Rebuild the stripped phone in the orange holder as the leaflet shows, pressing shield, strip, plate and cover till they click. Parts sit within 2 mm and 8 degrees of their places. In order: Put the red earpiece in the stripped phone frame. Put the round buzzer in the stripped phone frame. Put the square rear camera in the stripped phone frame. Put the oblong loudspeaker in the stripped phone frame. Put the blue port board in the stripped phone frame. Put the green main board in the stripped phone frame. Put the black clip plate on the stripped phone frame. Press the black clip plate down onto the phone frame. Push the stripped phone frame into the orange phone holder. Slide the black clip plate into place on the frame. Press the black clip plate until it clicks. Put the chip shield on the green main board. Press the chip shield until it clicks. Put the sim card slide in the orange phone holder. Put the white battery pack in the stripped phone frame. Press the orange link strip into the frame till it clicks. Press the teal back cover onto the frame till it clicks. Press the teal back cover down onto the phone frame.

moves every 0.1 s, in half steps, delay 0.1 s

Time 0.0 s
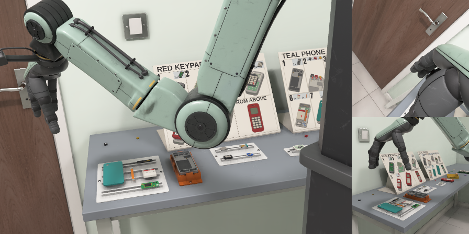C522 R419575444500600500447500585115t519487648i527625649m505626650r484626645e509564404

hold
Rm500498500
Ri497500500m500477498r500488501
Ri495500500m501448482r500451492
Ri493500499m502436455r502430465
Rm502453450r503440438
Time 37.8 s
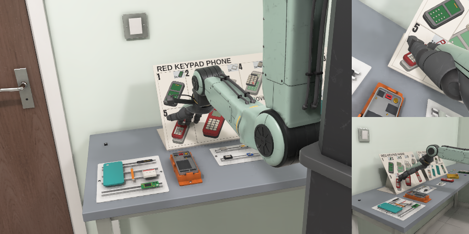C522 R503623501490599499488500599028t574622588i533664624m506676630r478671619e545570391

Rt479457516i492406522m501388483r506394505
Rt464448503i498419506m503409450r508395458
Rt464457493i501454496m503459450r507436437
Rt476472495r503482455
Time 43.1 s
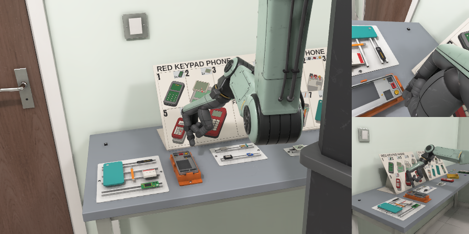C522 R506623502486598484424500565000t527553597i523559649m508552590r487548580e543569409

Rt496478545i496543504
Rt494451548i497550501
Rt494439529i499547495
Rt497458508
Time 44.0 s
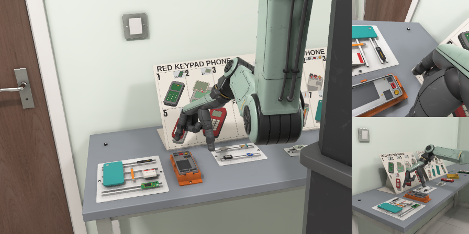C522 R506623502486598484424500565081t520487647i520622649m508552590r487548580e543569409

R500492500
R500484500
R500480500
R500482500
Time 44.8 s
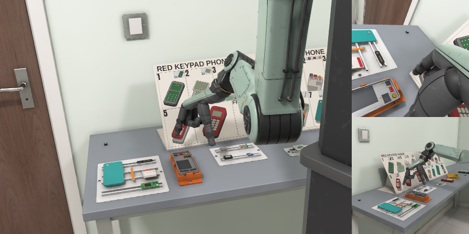C522 R506619502486598484424500565081t519487647i520622649m508552590r487548580e543569409

B500500504
B500500511
B500500521
R497500500 B500500529
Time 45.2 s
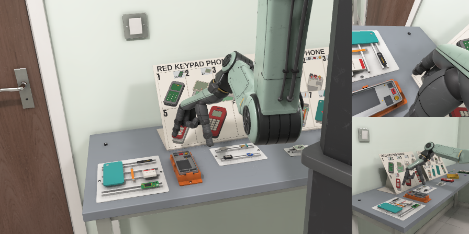C522 R502619500486598483422500562081t519487647i520622649m508552590r487548580e542569409

B500500537
R499500499 B500500544
B500500550
R499500499 B500500555
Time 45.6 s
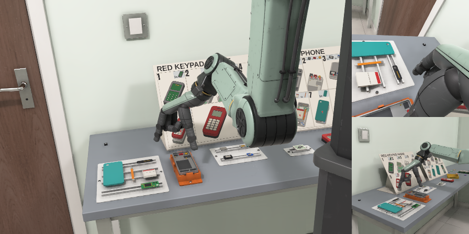C522 R487619493489598482414500552081t519487647i520622649m508552590r487548580e538569407

B500500560
B500500563
B500500565
B500500566
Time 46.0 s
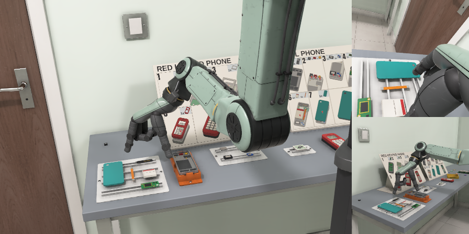C522 R466619478492598480406500534081t519487647i520622649m508552590r487548580e533569404

B500500565
B500500564
B500500561
B500500557
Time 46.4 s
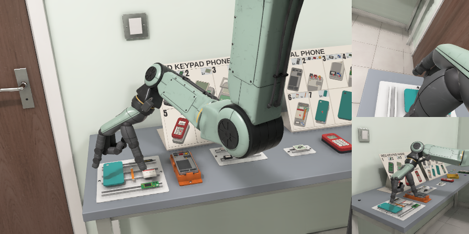C522 R451619461496598479402500518081t519487647i520622649m508552590r487548580e529569400

B500500552
B500500546
B500500539
B500500531
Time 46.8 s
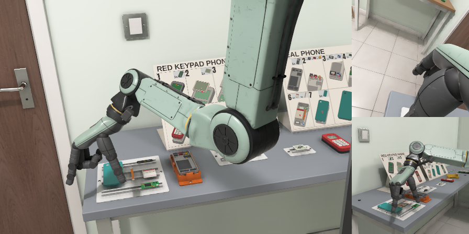C522 R439619443500598479400500501081t519487647i520622649m508552590r487548580e526569396

R501500501 B500500524
B500500515
R501500501 B501500507
B508500501
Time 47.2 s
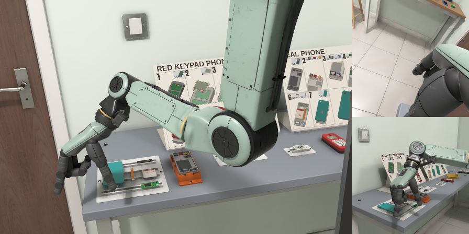C522 R436619437501598479400500496081t519487647i520622649m508552590r487548580e525569394

B521500499
B532500499
B534500500
B527500500
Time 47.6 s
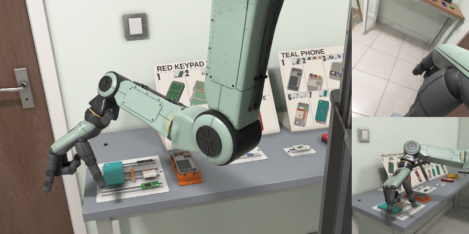C522 R424619441501598479400500496081t519487647i520622649m508552590r487548580e514569397

B514500499
hold
hold
hold
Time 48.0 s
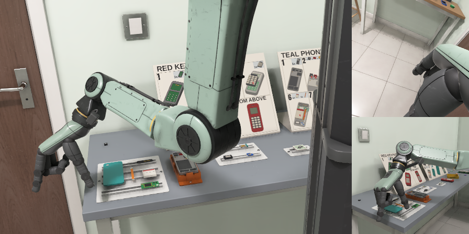C522 R422619442500598479400500496081t519487647i520622649m508552590r487548580e510569398

hold
hold
hold
hold
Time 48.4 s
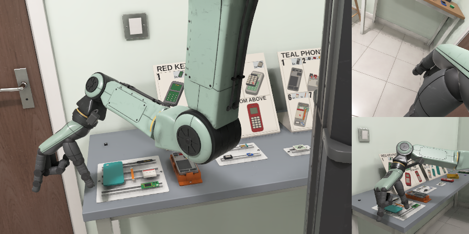C522 R421619442501598479400500496081t519487647i520622649m508552590r487548580e510569398

R504498516500502500500t500503501i499498501
R502502534500506500500t500506501i499495500
R501502548500512500500t500509501i499491501
R505502558500516500500t500510500i500490500
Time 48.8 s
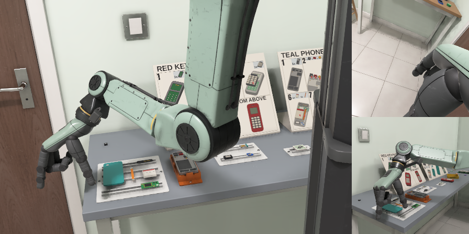C522 R422619446500598478400500499074t520492649i519618650m508552590r487548580e510569400

R509500565500522500500t500510500i500490500
R510500573500526500500t500510500i500490500
R509502580503532500500t500511500i500490496
R508504585503536500500t500510497i500489491
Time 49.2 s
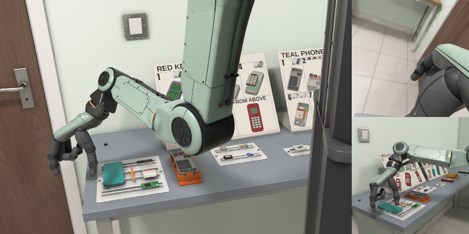C522 R423620462496597478401500517055t520504649i519605650m508552590r487548580e508568404

R508502582501536499500t500511491i501490486
R509500580501536499500t501511484i502491485
R509502577503536500500t502509483i503491489
R507502575503536500500t502507489i502491495
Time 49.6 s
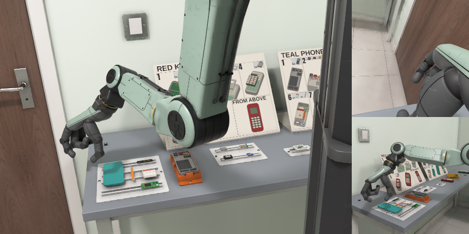C522 R425620482490598481411500546030t521521634i522589632m508552590r487548580e506567411

R509502574501538499500t501508495i501490499
R507502572501538499500t500510499i501490500
R507500572503538500500i500495500
R509502574503536500500t500505500i500496500
